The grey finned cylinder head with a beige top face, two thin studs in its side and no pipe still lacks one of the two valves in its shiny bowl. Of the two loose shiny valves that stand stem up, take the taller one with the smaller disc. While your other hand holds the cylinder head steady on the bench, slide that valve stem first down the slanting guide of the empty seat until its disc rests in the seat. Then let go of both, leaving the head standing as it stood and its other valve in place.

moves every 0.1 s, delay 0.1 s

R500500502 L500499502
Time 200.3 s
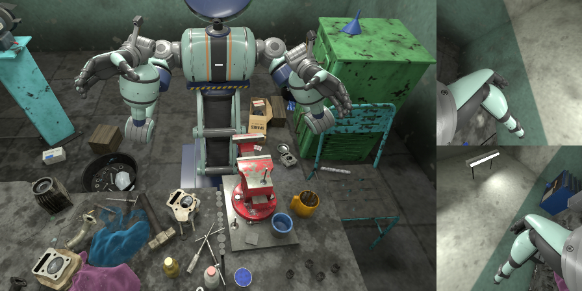C549 R438588373535494407407494465096t515488623i521606624m504606625r487607622e428672422 L571607382467487407411471536096t515512623i521394624m504394625r487393622e600678440

Lm500502500
Li498500500m500519499r500511501
Li496500500m500544485r500542494
Li495500500m502554462r502563467
Lm502539457r503549448
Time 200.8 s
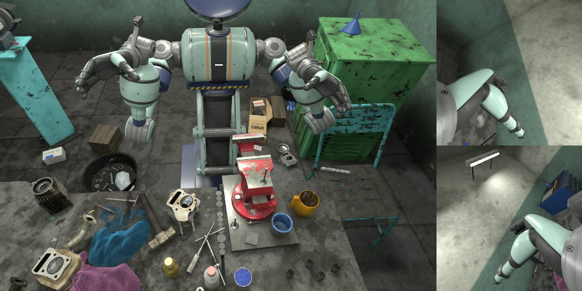C549 R438589373535494407407494465096t515488623i521606624m504606625r487607622e428672422 L571607382467487407411471536091t515512623i519395624m504418622r487411622e600678440

Li498500500m502516470r502521457
Lr501502478
Lm500501494r500500492
Lm500500496
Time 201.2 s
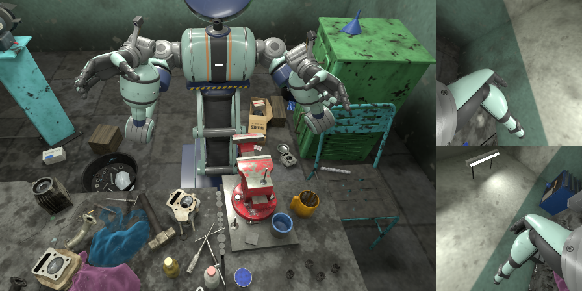C549 R438589373535494407407494465096t515488623i521606624m504606625r487607622e428672422 L571607382467487407411471536072t515512623i515395624m506456579r490460570e600678440

Rm500498500 Lm500500497
Ri498500500m500481499r500489501
Ri496500500m500456485r500458494
Ri495500500m502446462r502437467
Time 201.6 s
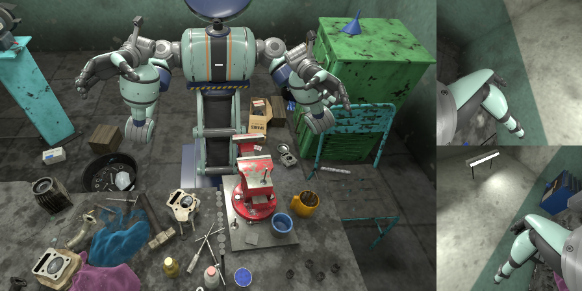C549 R438589373535494407407494465096t515488623i521606624m504600625r487604622e428672422 L571607382467487407411471536072t515512623i515394624m506456575r490460566e600678440

Rm502461457r503451448
Ri498500500m502484470r502480459
Rr501497480
Rm500499494r500499493
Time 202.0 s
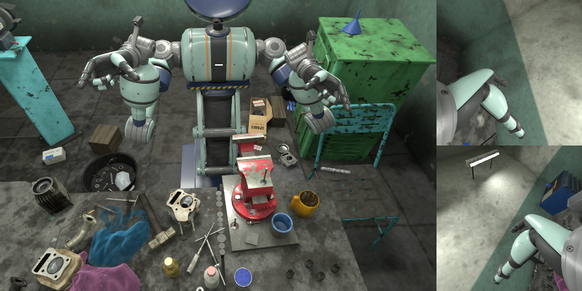C549 R438589373535494407407494465072t515488623i516604624m506544581r490540575e428672422 L571607382467487407411471536072t515512623i515394624m506456574r490460566e600678440

Rm500500496r500500495
R500496502m500500497 L500497501
R500492502e501499502 L500493502e499498501
R500486502e500493502 L500486502e499492502
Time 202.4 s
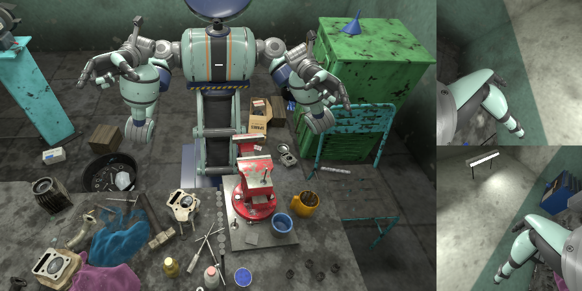C549 R438588373535494407407494465072t515488623i515606624m506544575r490540567e428672422 L571607381467487407411471536072t515512623i515394624m506456574r490460566e600678440

R500480502e500487502 L500479502e499485502
R500475502e501483501 L499476502e498482500
R500472502e502479500 L499473502e497479498
R500476502e502483501 L500476502e498482500
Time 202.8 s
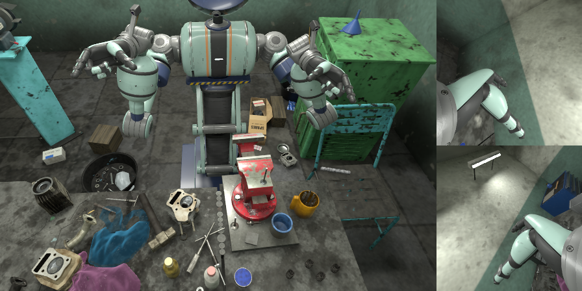C549 R438580373535494407407494465072t515488623i515606624m506544574r490540566e428664421 L571598382467487407411471536072t515512623i515394624m506456574r490460566e600670440

R500478502e501485502 L500477502e499483501
R500478502e500486502 L500478502e499484502
R500479502e500486502 L500479502e499485502
R500480502e501487502 L500480502e499485502
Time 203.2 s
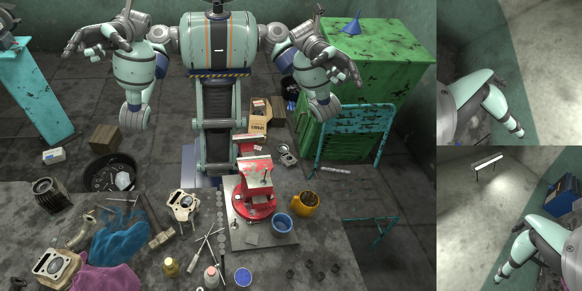C549 R438570373535494407407494465072t515488623i515606624m506544574r490540566e429653421 L571588381467487407411471536072t515512623i515394624m506456574r490460566e600659439

R499478502e501485501 L500478502e499484501
R499479502e501486502 L499479502e498485501
R500478502e501485502 L499478501e498484501
R500478502e501486502 L500479502e499484502
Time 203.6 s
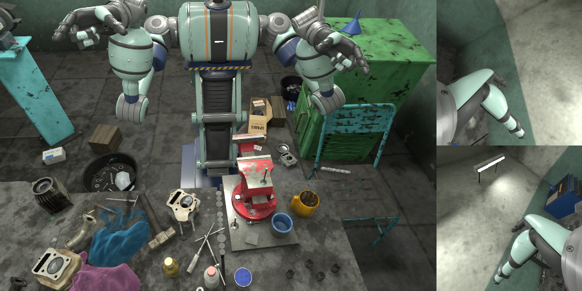C549 R438561373535494407407494465072t515488623i515606624m506544574r490540566e429644421 L571579382467487407411471536072t515512623i515394624m506456574r490460566e600650439

R500479502e500486502 L500479502e499485502
R500483502e500490503 L500482502e500487504
R500488502e500495504 L500488502e500492505
L500495502
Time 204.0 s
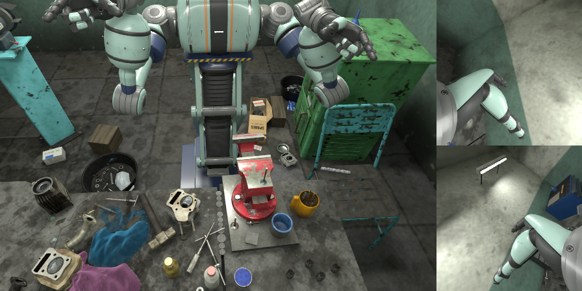C549 R438552373535494407407494465072t515488623i515606624m506544574r490540566e428636421 L571570381467487407411471536072t515512623i515394624m506456574r490460566e600642440

hold
hold
hold
R500497502
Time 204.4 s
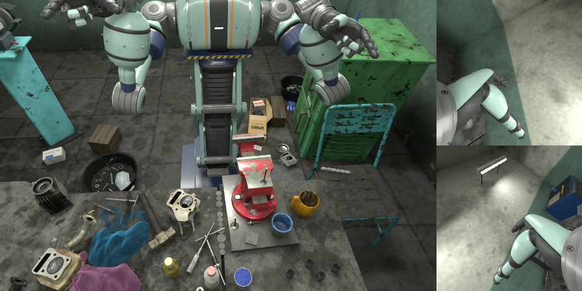C549 R438551373535494407407494465072t515488623i515606624m506544574r490540566e428635422 L571570381467487407411471536072t515512623i515394624m506456574r490460566e600641440

L499500502500501499500t500498500i500501500
L497512501503504495500t500495501i500505501
L494524500507508490500t500492501i500507501
L493529499509510487500t500491501i500509501
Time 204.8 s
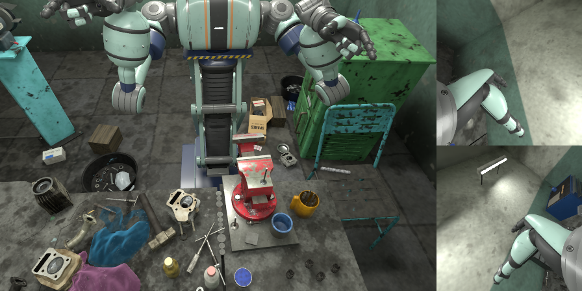C549 R438551373535494407407494465072t515488623i515606624m506544574r490540566e428635422 L570572381464490407411474537068t515510623i515397624m506456574r490460566e601643442

L494531498509510487500t500490501i500510501e515514520
L493531499509510488500t500490500i500510500e515512520
L492530499509510488500t500489500i500510500e512510517
L492529499508510487500t500489500i500510500e510508515
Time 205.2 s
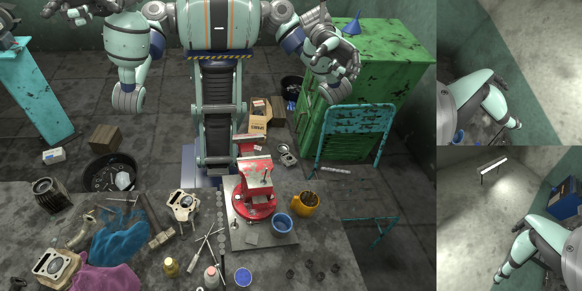C549 R438551373535494407407494465072t515488623i515606624m506544574r490540566e428635422 L567587380450511414413485548050t515498625i515410626m506456574r490460566e608648450

L492530498509510487500t500489500i500511500e510507514
L493530497509510487500t500490500i500511500
L492530498509510487500t500491500i500510500
L492531498509510487500t500492500i500505500
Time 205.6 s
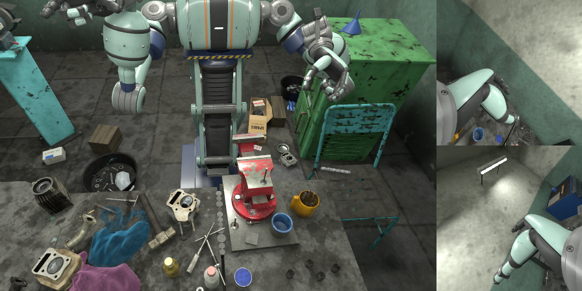C549 R438551373535494407407494465072t515488623i515606624m506544574r490540566e428635422 L563602379443533425420495559029t515484625i515423625m506456574r490460566e614650457

L492530498509510488500t500498500i500504500
L491531497509510488500i500501500
L491530497508510488500t500494498i500509498m500500499r500500499
L492530497508510487500t500498500i499501500m501500500r500499500
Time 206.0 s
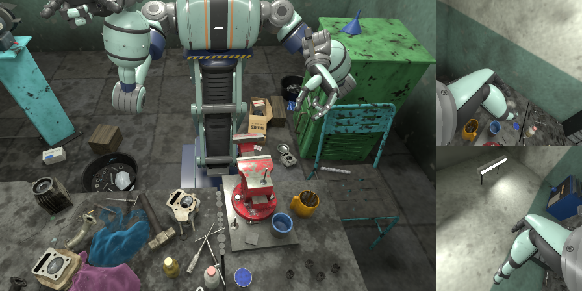C549 R438551373535494407407494465072t515488623i515606624m506544574r490540566e428635422 L559617377441554440429500571021t515479625i516429626m506456574r490460566e616651461

L491531498509510487500t500495499i500504499m500500499e500496496
L491530498509510488500t500501501i500497501m500500501
L491530497509510487500
L491530497508510487500r500501500
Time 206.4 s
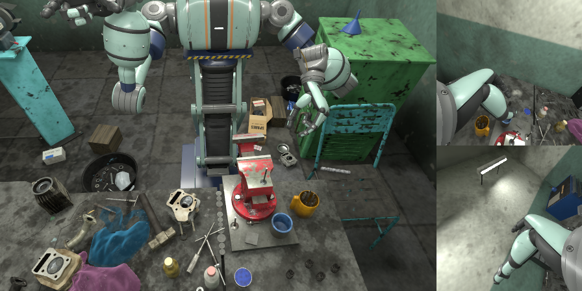C549 R438551373535494407407494465072t515488623i515606624m506544574r490540566e428635422 L555632376445572458441503581015t515474624i516433625m506456574r490459566e618649461

L490531497508510488500t500501500
L490532497509510488500
L489534497508509488500
L485539496506506491500
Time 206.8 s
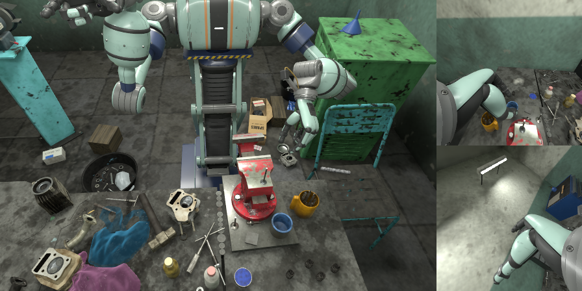C549 R438551373535494407407494465072t515488623i515606624m506544574r490540566e428635422 L552647375455586476455502589018t515476625i516430626m506457575r490460566e615649458

L484540495503504495500
L489526497501502498500
L496508500
hold
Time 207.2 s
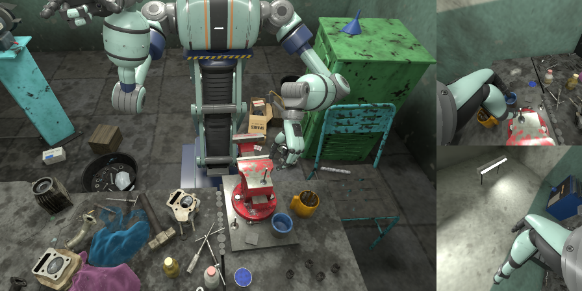C549 R438551373535494407407494465072t515488623i515606624m506544574r490540566e428635422 L546663372463591485462500592018t515476624i516430626m506457575r490460566e611654457

hold
hold
hold
L501498502
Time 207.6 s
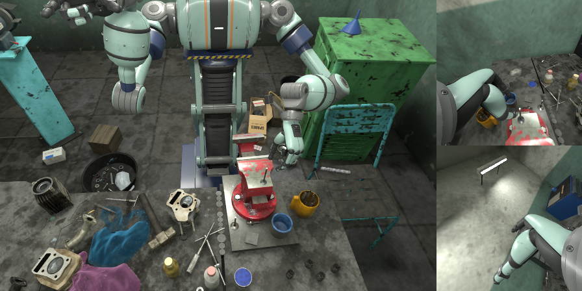C549 R438551373535494407407494465072t515488623i515606624m506544574r490540566e428635422 L546663373463591484461500592018t515476624i516430626m506457575r490460566e610654457

L501497503
hold
hold
hold
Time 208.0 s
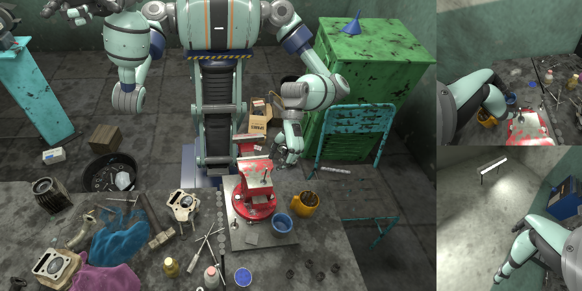C549 R438551373535494407407494465072t515488623i515606624m506544574r490540566e428635422 L546663373462591484461500592018t515476624i516430626m506457575r490460566e611654457

L497513503t500498500i499502500
L493526505t500494500i500505500e494510503
L492528504i500506500
L492524501t500495500i500506500
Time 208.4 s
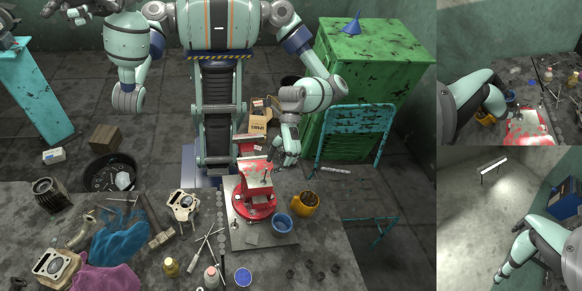C549 R438551373535494407407494465072t515488623i515606624m506544574r490540566e428635422 L545669374463591484462500592015t515474625i515432626m506457575r490460566e610656459

L491521499t500495500i500506500
L492519499t500496500i501506500
L495511500t500495500i501506500
Lt500495500i501506500
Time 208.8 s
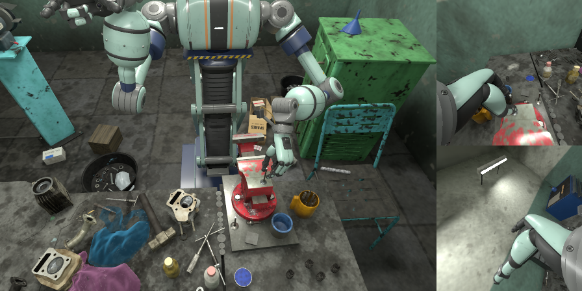C549 R438551373535494407407494465072t515488623i515606624m506544574r490540566e428635422 L541679373463591484462500592004t515468625i516440626m506456575r490460566e608660460

Lt500495500i501506500
Lt500495500i501506499
L500499501t499495500
Lt500497499i500504499m500500499
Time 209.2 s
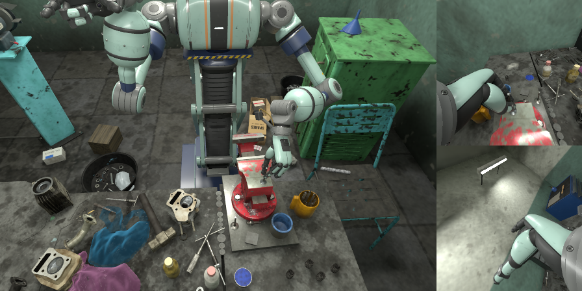C549 R438551373535494407407494465072t515488623i515606624m506544574r490540566e428635422 L541680373463591484462500592000t515463625i517446626m506456575r490460566e607661460

Lt501493497i501507498m500500497r500499498
Li501508497r500500497
Lt501494498i501508497m500500497r500500497
Li501506498m500500497r500500497
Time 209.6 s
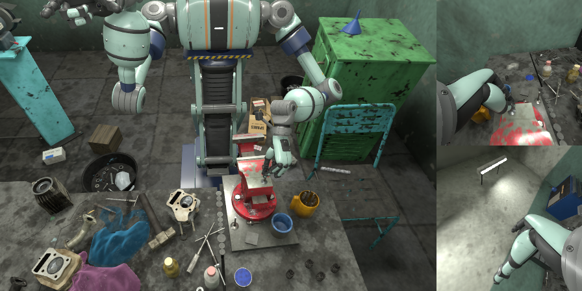C549 R438551373535494407407494465072t515488623i515606624m506544574r490540566e428635422 L541680373463591484461500592000t515460624i517450625m506456572r490460564e607661460

Lt500497499i500504499m500500497r500500497
Lm500500497r500499498
hold
Lt501500500i500499500m500500501r500500501
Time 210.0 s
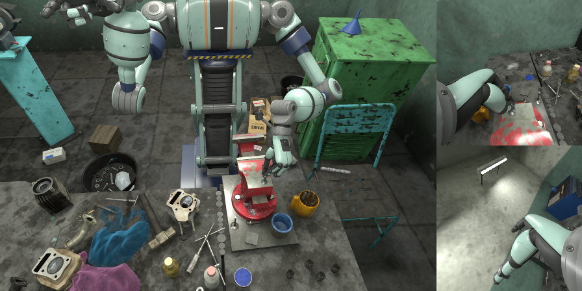C549 R438551373535494407407494465072t515488623i515606624m506544574r490540566e428635422 L541680373463591484461500592000t514461624i517450625m506456568r490460561e607661460

Lt501508500i499487501m500500504r500500504
Lt501513500i498481501m500500506r500501505
hold
Li499492499
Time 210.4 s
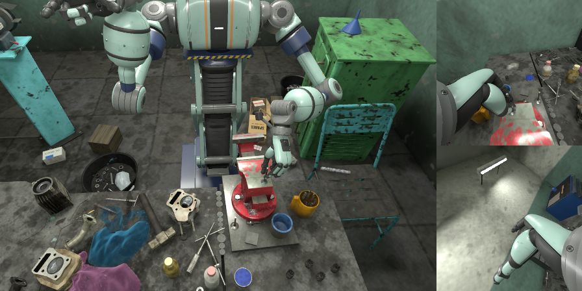C549 R438551373535494407407494465072t515488623i515606624m506544574r490540566e428635422 L541680373463591484461500592005t515468624i516440626m506457572r490460564e607661460

Lr500500501
hold
Li500499500
hold
hold
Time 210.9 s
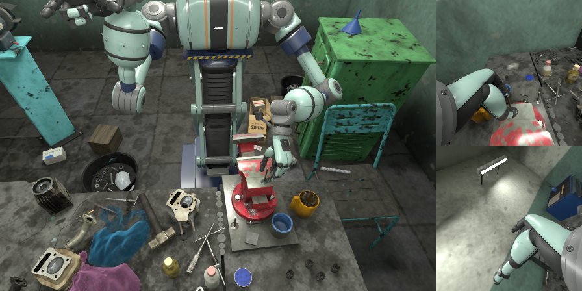C549 R438551373535494407407494465072t515488623i515606624m506544574r490540566e428635422 L541680373463591484461500592015t515475624i515432625m506456574r490460566e607661460

L502499502t500497500i500503500
L504500502t500496500i500505500
Lt500496500
Lt499496500i500505500
Li500505500
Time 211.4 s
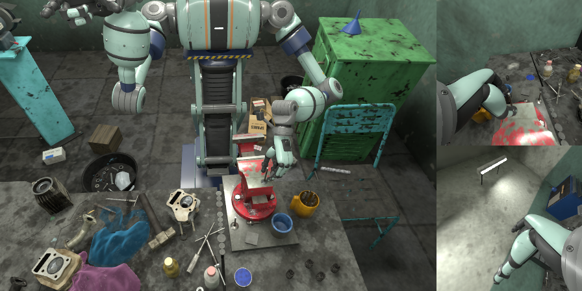C549 R438551373535494407407494465072t515488623i515606624m506544574r490540566e428635422 L542680373463591484461500592010t516471624i515436625m506456574r490460566e608661461

Lt500497500i501505500
Lt500496500i500505500
Lt500496500i500505500
Lt500496500i500505500
